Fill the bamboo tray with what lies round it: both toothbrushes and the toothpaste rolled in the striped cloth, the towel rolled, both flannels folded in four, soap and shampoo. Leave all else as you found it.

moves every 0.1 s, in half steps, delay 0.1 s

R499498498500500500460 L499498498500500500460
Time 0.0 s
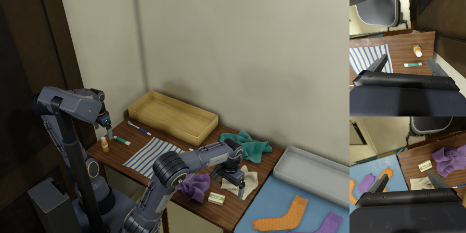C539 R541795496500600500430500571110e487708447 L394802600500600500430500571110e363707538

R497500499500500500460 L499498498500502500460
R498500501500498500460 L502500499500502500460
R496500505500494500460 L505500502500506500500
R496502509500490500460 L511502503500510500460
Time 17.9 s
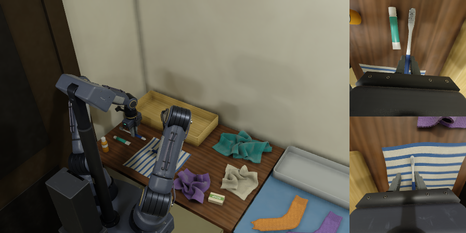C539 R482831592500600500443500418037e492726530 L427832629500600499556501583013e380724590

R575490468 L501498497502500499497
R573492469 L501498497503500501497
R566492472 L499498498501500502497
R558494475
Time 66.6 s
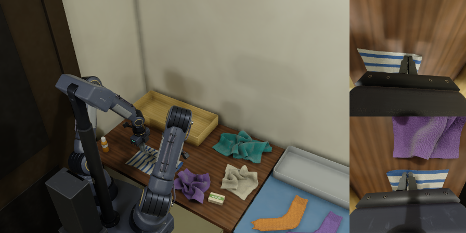C539 R483842572504600506444507417004e493721523 L439842609502600503556496582002e392722588

R509476513495502503500 L505478504
R510470515493500505500 L505472507496500501500
R510466515495500503497 L503472505497500502500
R510468510498500504500 L502474503497500502500
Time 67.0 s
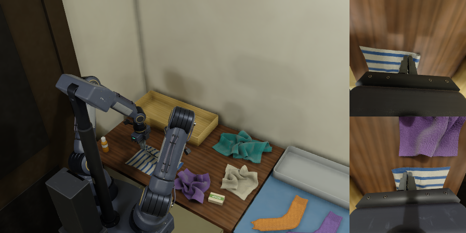C539 R485838574502600502443502418002e496721522 L440838610501600501557498582002e391722588

R507470507 L503476501
R504476502498500501500 L501478502
R501478502 L500480500
R501480502 L499480498
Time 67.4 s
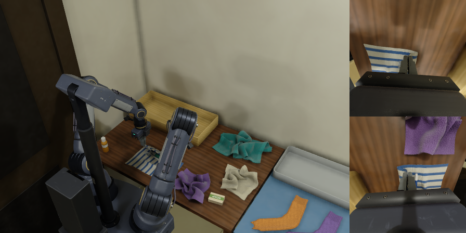C539 R487832576500600501443500418002e498720519 L441833611500600500557500582002e389720587

R500478500 L499480498
R500478500 L501480497
R500478500 L501480497
R502478499 L499480498
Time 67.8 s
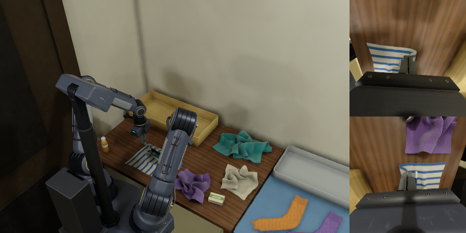C539 R487827577500600500443500418002e498719517 L441829611500600500557500582002e387719585

R502478499 L500480500
R500480500 L499480498
R500482500 L499480498
R500482500 L499482498
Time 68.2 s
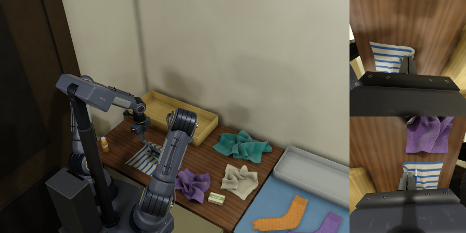C539 R487823577500600500443500418002e498717515 L441825611500600500557500582002e386718583

R499482498 L501484497
R499484498 L501486497
R500488500 L499488498
R502490499 L499490498
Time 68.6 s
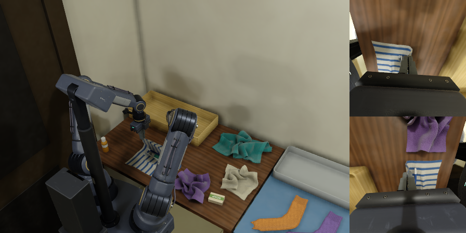C539 R487820577500600500443500418002e497716513 L441822611500600500557500582002e385717582

R501490497 L499490498
hold
R499496498 L499494498
hold
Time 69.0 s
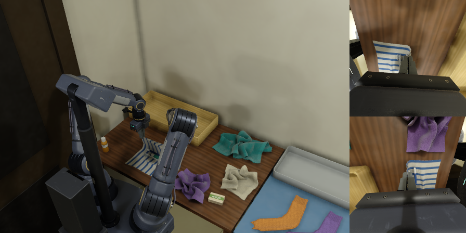C539 R487818577500600500443500418002e497716513 L440820611500600500557500582002e384716581

hold
hold
R501498497
hold
R499496496 L501498497
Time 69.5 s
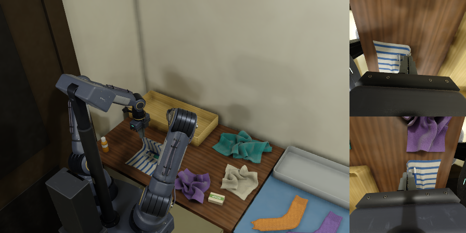C539 R487818578500600500443500418002e497716513 L440820611500600500557500582002e384716581

R498494497 L499496496
R497492495 L497492495
R495492493 L494490492
R496490491 L494490492
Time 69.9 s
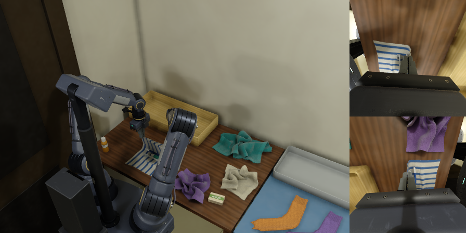C539 R487817577500600500443500418002e497716512 L440820610500600500557500582002e383716580

R495488489 L493488490
R495486489 L493486490
R495486489 L493484490
R495486489 L493484490
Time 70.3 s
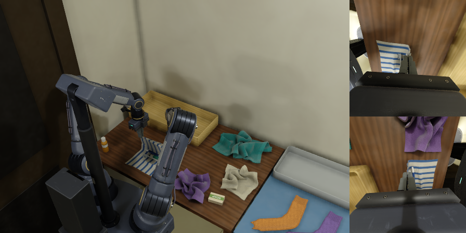C539 R486815575500600500443500418002e497714510 L439817609500600500557500582002e382715578

R493486490 L493486490
R493486490 L493486490
R495486489 L493486490
R495488489 L493486490
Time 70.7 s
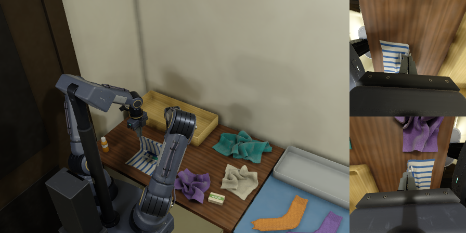C539 R485812574500600500443500418002e496713507 L438815607500600500557500582002e380713576

R496488491 L493488490
R494490492 L494490492
R495492493 L495492493
R497494495
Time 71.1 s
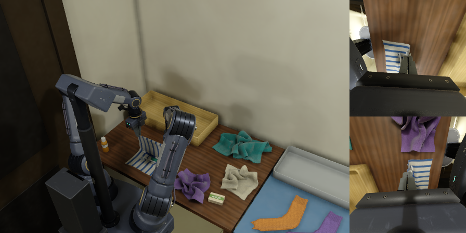C539 R484810572500600500443500418002e496712505 L436812606500600500557500582002e378712574

L498496497
hold
hold
hold
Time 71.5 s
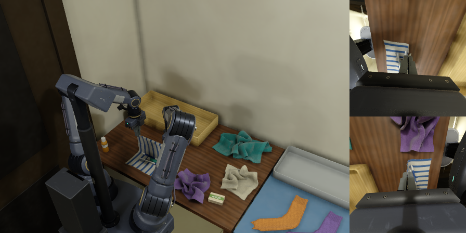C539 R484809572500600500443500418002e496712504 L436812605500600500557500582002e377712573

hold
hold
hold
hold
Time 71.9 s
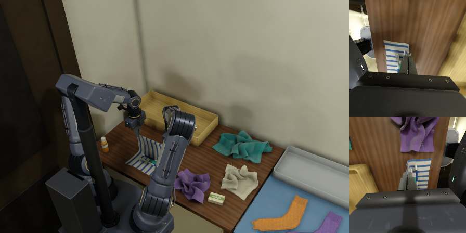C539 R484809572500600500443500418002e496712504 L436812605500600500557500582002e377712573

hold
R504500502 L504500502
R508502509 L508502509
R514506517 L511506516
R517508525 L516508523
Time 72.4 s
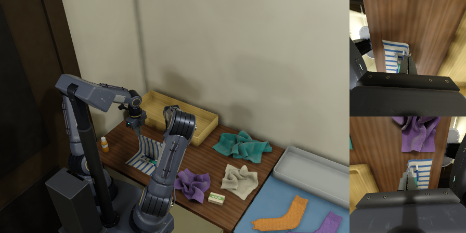C539 R485810573500600500443500418002e496712505 L437812607500600500557500582002e378712574

R521510530 L518510526
R523510533 L522510528
R524512532 L522512528
R523514530 L521514527
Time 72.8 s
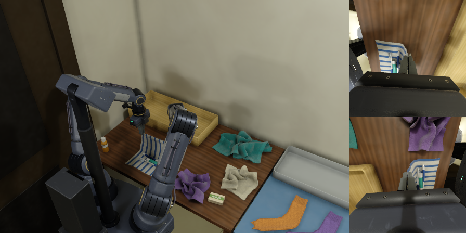C539 R489812580500600500443500418002e497715511 L441814613500600499557500582002e382715579

R522518528 L518516526
R519520528 L517518525
R518524526 L519522524
R520528525 L519526524
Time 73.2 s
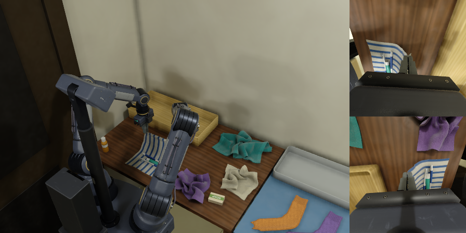C539 R494816586500600500443500418002e499719517 L445818618500600499557500582002e387718584

R520532525 L518528522
R517532525 L518530522
R516532523 L515528521
R515532521 L514528520
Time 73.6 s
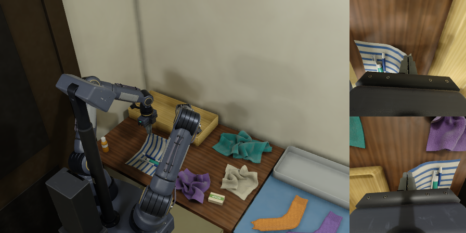C539 R498823592500600500443500418002e501724523 L449825624500600499557501582002e392723589

R516532520 L515528519
R516530520 L515528519
R514530520 L514528520
R513532518 L513526518
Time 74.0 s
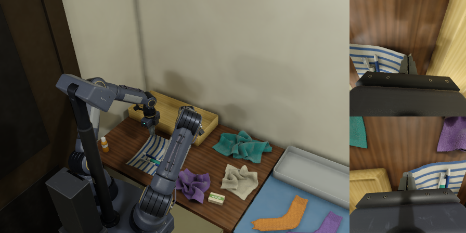C539 R501830597500600500443500418002e502730529 L452831628500600499557500582002e396728594

R510530515 L509524513
R507524507 L507522507
R502518499 L502520499
R498518494 L497516495
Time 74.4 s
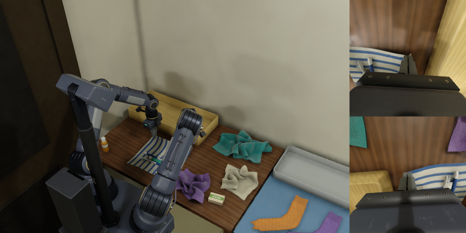C539 R503836600500600500443500418002e503734533 L454836631500600499557500582002e399732597

R494516492 L494514492
R492514488 L492514488
R491512487 L493514486
R492510488 L493510486
